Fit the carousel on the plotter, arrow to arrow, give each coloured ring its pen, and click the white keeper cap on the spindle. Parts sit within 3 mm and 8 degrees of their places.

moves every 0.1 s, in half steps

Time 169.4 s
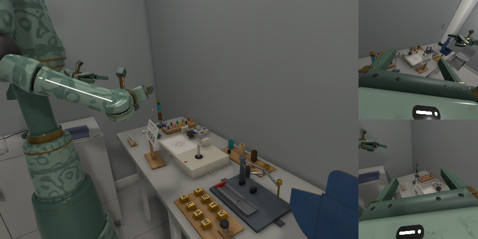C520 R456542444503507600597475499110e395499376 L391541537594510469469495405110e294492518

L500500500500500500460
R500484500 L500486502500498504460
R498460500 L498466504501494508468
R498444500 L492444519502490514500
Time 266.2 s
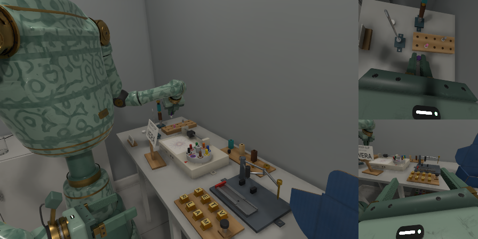C520 R459593356577507563562474426110e356552341 L482597535479579558594500535010e421562506

L541500399500534500500
L537500397500534500500
L535500400498534500500e516502480
L535502398498536500500
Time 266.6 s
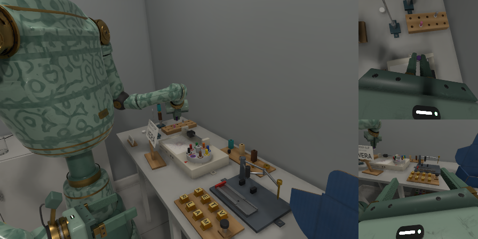C520 R459593355577507563562474426110e356552341 L490597513494579561600500510010e424563499

L533502398500536500500
L531502396498536500500
L529500396498534500500
L527500396498534500500
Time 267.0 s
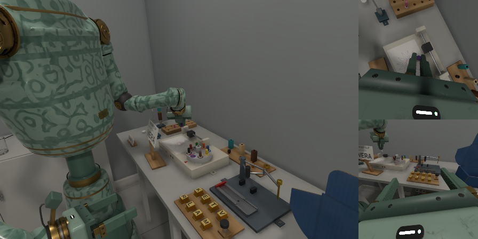C520 R459593355577507563562474426110e356552341 L497597491510579561599500483010e429563493

L527500395500534500500
L525500395498536500500e536490476
L523500393498536500500e538488476
L521502395498536500500
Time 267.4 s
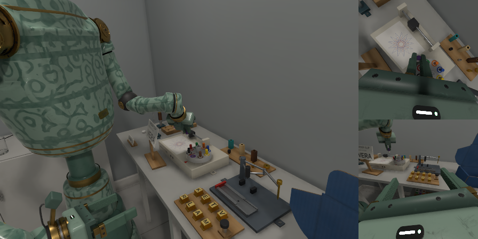C520 R459593355577507563562474426110e356552341 L503597468525579556591501459010e436561487

L521512395498534500500
L520522405498530500500
L513534436498518500500
L505540469
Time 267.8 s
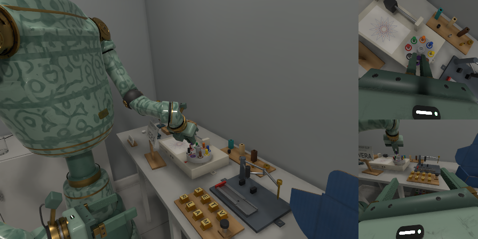C520 R459593355577507563562474426110e356552341 L507602448536579550581501441010e444558480

L499534492
L500520500
hold
L500502500
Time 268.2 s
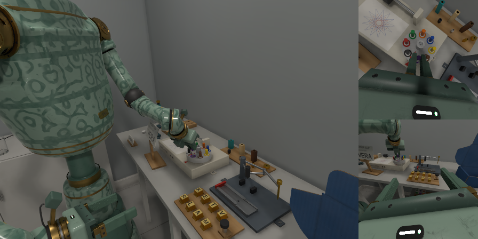C520 R459593355577507563562474426110e356552341 L507607447536579549580500441010e445557480

hold
hold
L498508502
L496518502
L498524502
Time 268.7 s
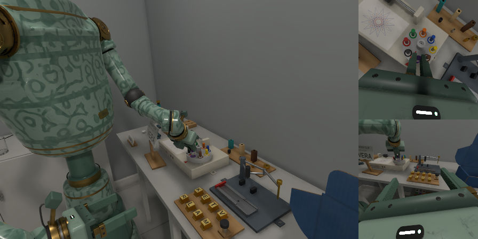C520 R459593355577507563562474426110e356552341 L506609447536579549581500441010e445557480

L500524502
L500520502
L500514500
L500506500
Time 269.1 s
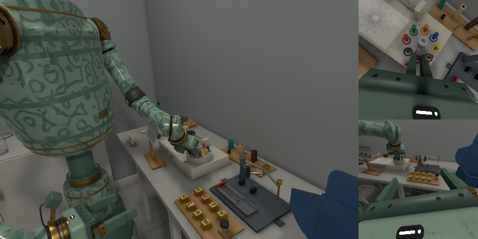C520 R459593355577507563562474426110e356552341 L506613448536579549581500441010e446557480

hold
hold
L500500498
L502500498
hold
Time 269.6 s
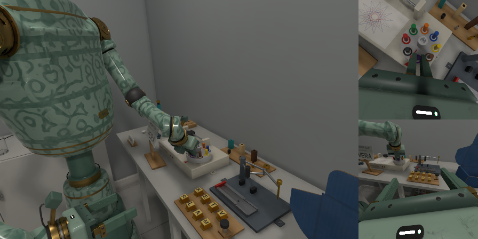C520 R459593355577507563562474426110e356552341 L507613447536579549581500441010e446557479

hold
hold
hold
L502500498
hold
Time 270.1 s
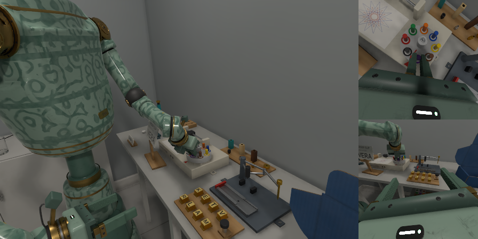C520 R459593355577507563562474426110e356552341 L507613447536579549581500441010e447557479

hold
hold
L500498500500500500516
hold
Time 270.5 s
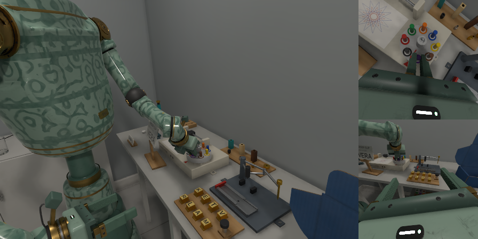C520 R459593355577507563562474426110e356552341 L507613447536579549581500441019e447556479

hold
hold
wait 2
L498486500
L498462500
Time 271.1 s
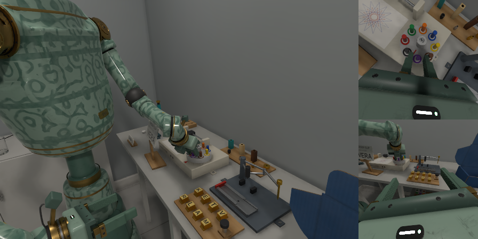C520 R459593355577507563562474426110e356552341 L507612447536579549580500441026e446557479

L493450507495500507500e492506517
L482452520484500518500
L470460541477500527500
L459464563475500529500
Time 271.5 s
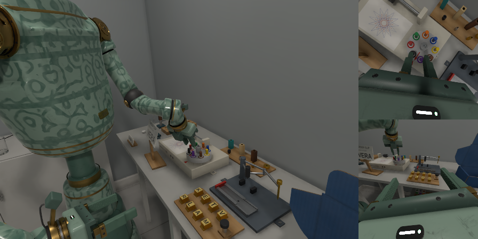C520 R459593355577507563562474426110e356552341 L503602451527587540580503440026e442559485

L450468580473502527500
L445474588472502523500
L444480593474504519500
L444484595476504517500
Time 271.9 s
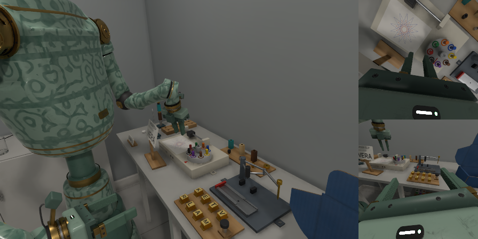C520 R459593355577507563562474426110e356552341 L492597469512597521578504438026e428563498

L444488595475506513500
L442492595477506511500
L440494595479506506500e425476589
L440496593482506504500e416468579
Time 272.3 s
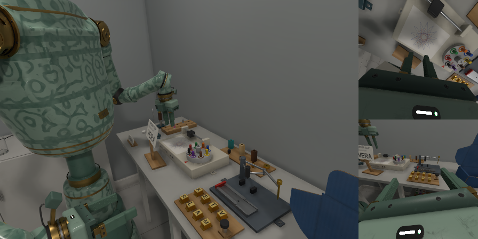C520 R459593356577507563562474426110e356552341 L480595489506600504575498434026e413560516

L440496593486504500500e409462568
L439500591487504495500e401460553
L437504589491504493500e393460532
L435508589497504490500e392460510
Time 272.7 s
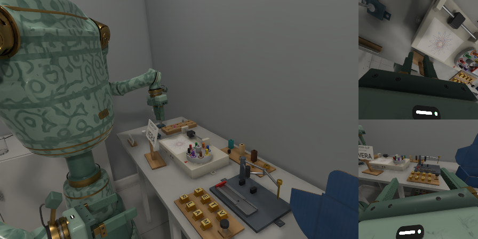C520 R459593356577507563562474426110e356552341 L467595508508599494572490432026e392551528

L435514589501504488500e392460490
L435518587506504483500e395460473
L435522587512502481500e401462458
L433526590516500480500e410464447
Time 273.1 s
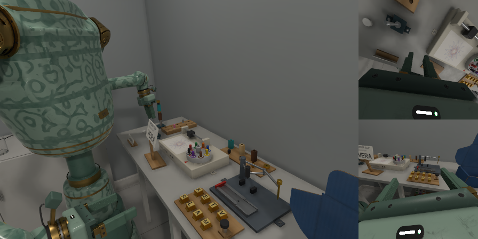C520 R459593355577507563562474426110e356552341 L453599527519598496569484430026e370543523

L435532589522498480500
L441536591528494479500
L447540588534492480500
L457542583536492482500e479504436
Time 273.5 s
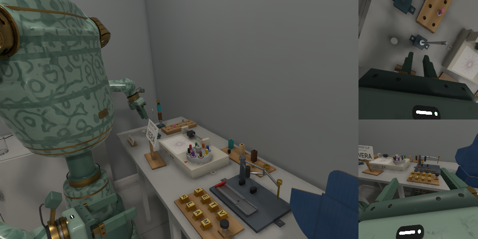C520 R459593355577507563562474426110e356552341 L440606547533593515569487429026e357537511

L466548578536490484500e498520440
L475554571537488486500e514534444
L485558550531490491500e525540451
L493562527521492494500e532540458
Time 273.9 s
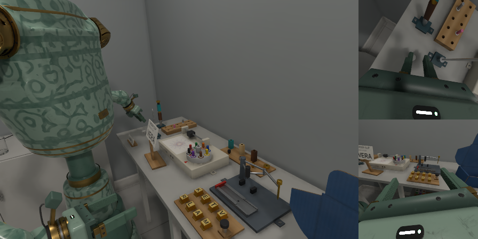C520 R459593356577507563562474426110e356552341 L434616562540583540573498432026e358542501

L499550508512494497500
L504526498
hold
L504502498
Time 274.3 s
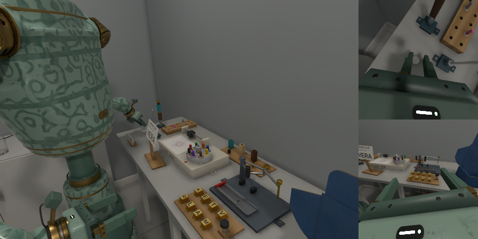C520 R459593355577507563562474426110e356552341 L433623563540580545575500434026e362546497

hold
hold
hold
L498514500500500500524e501498508
L496530500e504500518
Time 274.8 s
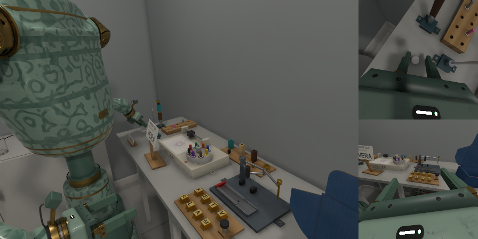C520 R459593355577507563562474426110e356552341 L433625563540580545575500434050e362546498

L496542500
L496542500
L498536498
L500524498
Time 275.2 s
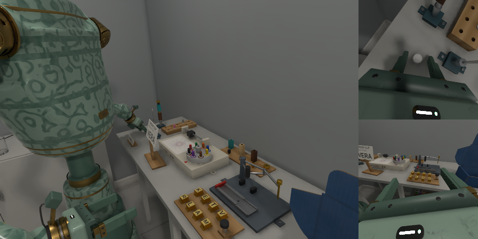C520 R459593355577507563562474426110e356552341 L433633563540580545575500434050e365548500

L500512500
hold
hold
hold
L500500500500500500460
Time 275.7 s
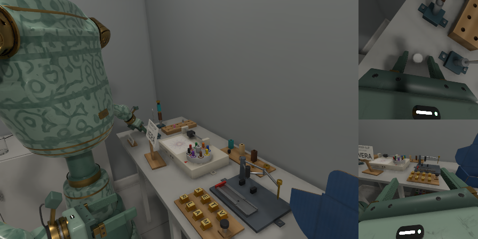C520 R459593355577507563562474426110e356552341 L433634563540580545575500434050e365549500

L500500500500500500460
L500500500500500500460
L500500500500500500475
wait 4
L500486500
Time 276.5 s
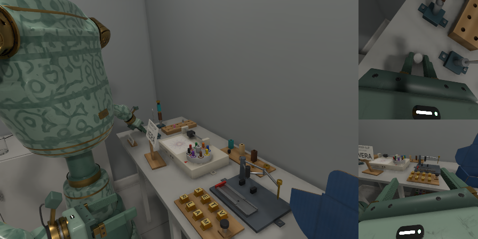C520 R459593355577507563562474426110e356552341 L433634563540580545575500434025e365549500

L500462500
L503440494498502500500
L510426485496506502500
L519430472492514505500
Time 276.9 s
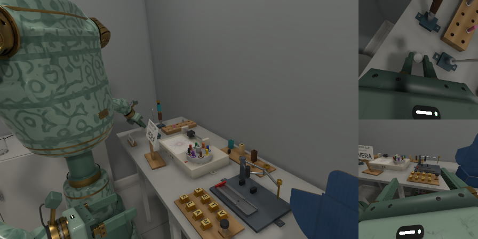C520 R459593355577507563562474426110e356552341 L434623562540581543574500433025e360544501

L528446457487524509500
L534460440483530512500
L540466427481532512500e495474551
L548468418481532510500
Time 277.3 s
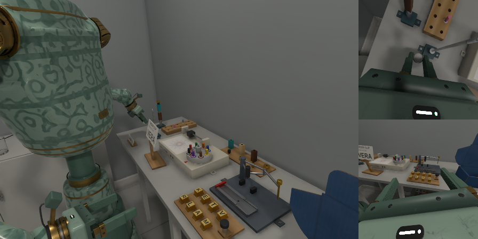C520 R459593356577507563562474426110e356552341 L440613550540588527560497420025e356537510

L553466412481532510500
L556468405483532510500e527504543
L558470405485530508500e536518534
L560472405487528505500e543526530
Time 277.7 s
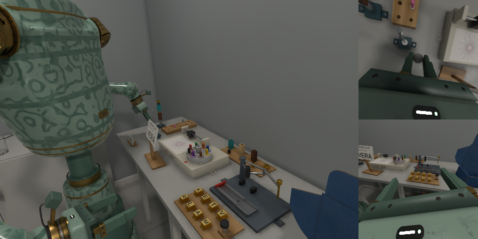C520 R459593356577507563562474426110e356552341 L452606531538592508541491409025e361537519

L558474405487526505500e551530527
L560476407488524503500e558536520
L563478409492522503500e566542511
L563478411496522500500e570544500
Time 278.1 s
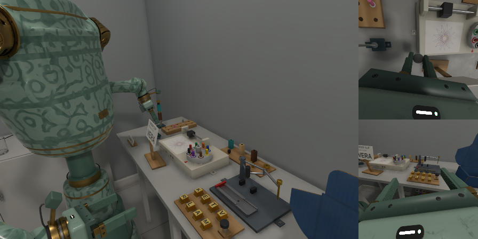C520 R459593356577507563562474426110e356552341 L465600511536593495525485404025e373545522

L563478411498522498500e572546492
L563478411500520496500e574546482
L565480413501518494500e575546470
L567482412503516492500e574542460
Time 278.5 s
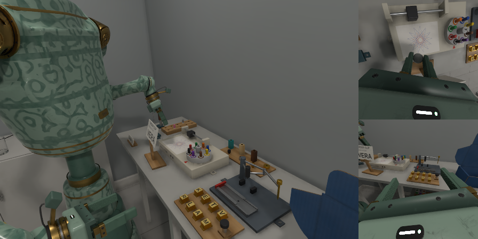C520 R459593356577507563562474426110e356552341 L478596492537592490510485402025e389555518

L567484414507516489500e573538454
L567486416511514487500e571532448
L570488418514512484500e570528444
L572490420514510482500e568520444
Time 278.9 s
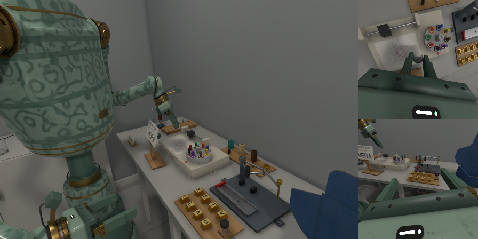C520 R459593356577507563562474426110e356552341 L493593474544589493499493400025e405562507

L574496422514508482500
L574508424512504481500
L573524432506498479500
L559540447498496482500
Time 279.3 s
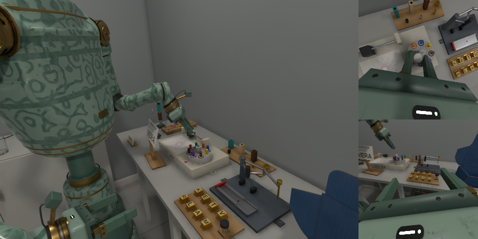C520 R459593355577507563562474426110e356552341 L509595458556583499496502400025e419564497

L533552472495496488500
L511544491
L502524500
hold
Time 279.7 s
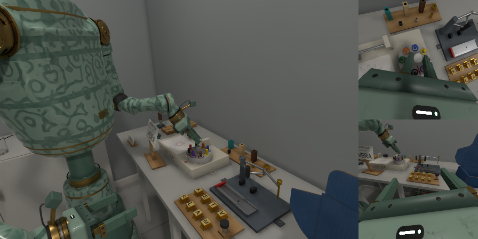C520 R459593356577507563562474426110e356552341 L514603454560580499497500400025e422564497

hold
L498500502
hold
hold
hold
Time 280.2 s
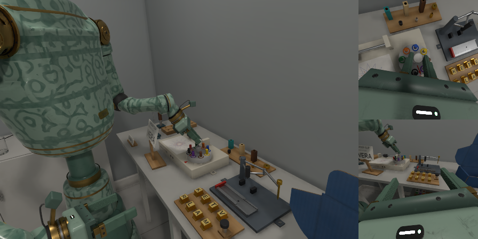C520 R459593355577507563562474426110e356552341 L514603454560580498497500400025e422564497

L496504504
L495508507
L497510506500500498500
L500508502
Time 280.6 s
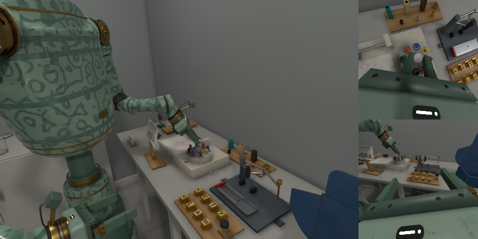C520 R459593355577507563562474426110e356552341 L513604455560580498497500400025e421564499

L500508500
L500508500
L500512500
L498514502
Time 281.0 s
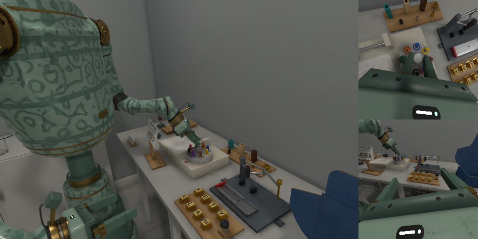C520 R459593355577507563562474426110e356552341 L513606455561579498497500400025e421564499

L498508502
hold
hold
L498512502
L498520502
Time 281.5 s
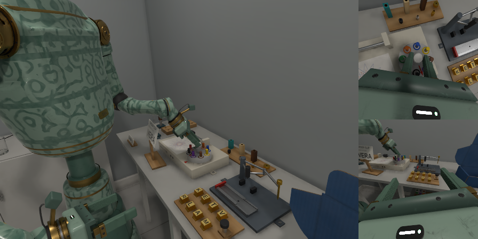C520 R459593355577507563562474426110e356552341 L514607455561579498497500400025e421564499

L498528502
L496536502
L496534502
hold
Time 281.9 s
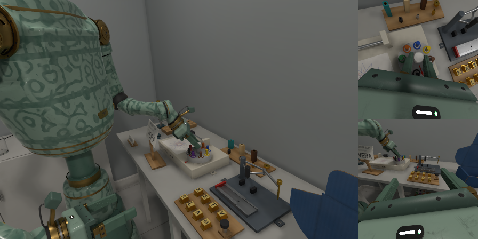C520 R458593355577507563562474426110e356552341 L513609455562578498498500400025e421564499

hold
L498514502
L498508500501500506500
L498502500e497502490
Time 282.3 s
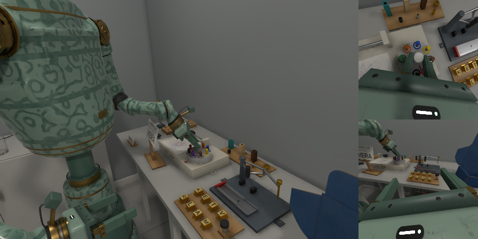C520 R459593355577507563562474426110e356552341 L513609455561579498498500400025e421564499

L496496498
hold
hold
hold
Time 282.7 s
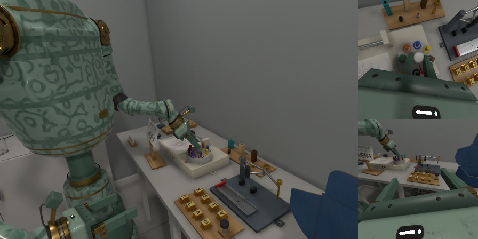C520 R459593355577507563562474426110e356552341 L513609455560580499498500400025e421564498

L498496498500500500520
hold
hold
L498498500
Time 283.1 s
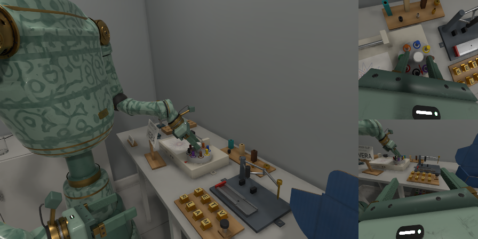C520 R459593355577507563562474426110e356552341 L513608455561580499498500400045e420564498

hold
hold
L500488500
L500468500
L492446501
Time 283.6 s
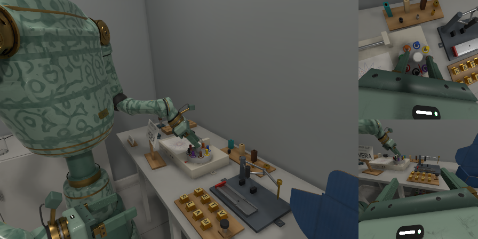C520 R459593355577507563562474426110e356552341 L513605455560580499498500400045e420564498

L476424501
L456418501
L434428501e446504486
L430444502e440502486
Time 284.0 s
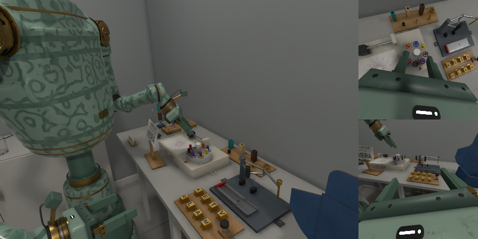C520 R459593355577507563562474426110e356552341 L504590455560580498498500400045e413565496

L442458502
L464474500
L486490500
hold
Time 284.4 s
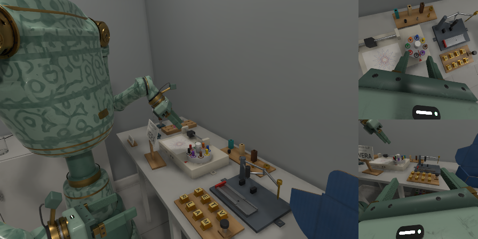C520 R459593355577507563562474426110e356552341 L495583455560580499498500400045e406565495

hold
hold
hold
hold
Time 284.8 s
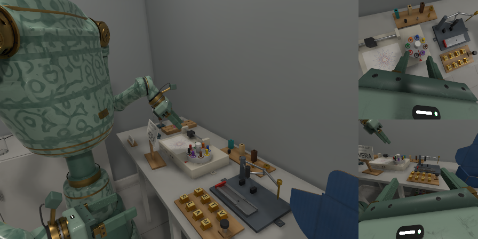C520 R459593355577507563562474426110e356552341 L496583455560580499498500400045e406565495

hold
hold
hold
hold
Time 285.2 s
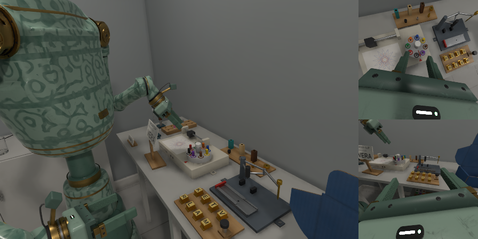C520 R459593355577507563562474426110e356552341 L496583455560580499498500400045e406565495

done
